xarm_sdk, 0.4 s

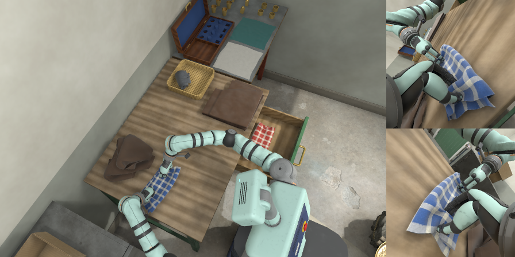R 663 -42 815, 11 2 -99, 9 100 3, 32, tips 11 6 104, 18 50 106, 4 50 106. L 676 96 815, 10 -4 -99, 10 99 -3, 24, tips 11 -13 104, 17 -49 106, 3 -50 105. Base. Camera 250 322 2148, 26 -43 -86, -89 -45 -5
right.set_servo_cartesian([663.3, -41.8, 814.7, 178.4, 6.0, 174.8])
right.set_gripper_position(333)
right.move_thumb(11.3, 5.9, 104.2)
right.move_index(17.6, 49.7, 105.7)
right.move_middle(3.5, 50.4, 105.5)
left.set_servo_cartesian([675.7, 96.0, 815.1, -178.1, 6.1, 174.5])
left.set_gripper_position(252)
left.move_thumb(11.2, -13.0, 104.5)
left.move_index(17.4, -48.7, 105.6)
left.move_middle(3.3, -50.4, 105.3)
base.move(0.0, 0.0, 0.0)

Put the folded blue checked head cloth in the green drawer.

right.set_servo_cartesian([664.5, -36.2, 811.0, 178.1, 5.9, 174.7])
right.set_gripper_position(110)
right.move_thumb(13.0, 8.7, 104.3)
right.move_index(17.7, 39.5, 104.5)
right.move_middle(3.5, 41.3, 105.1)
left.set_servo_cartesian([675.5, 90.6, 811.5, -177.8, 5.9, 174.5])
left.set_gripper_position(0)
left.move_thumb(12.5, -23.0, 104.6)
left.move_index(17.4, -38.9, 104.5)
left.move_middle(3.3, -42.5, 105.4)
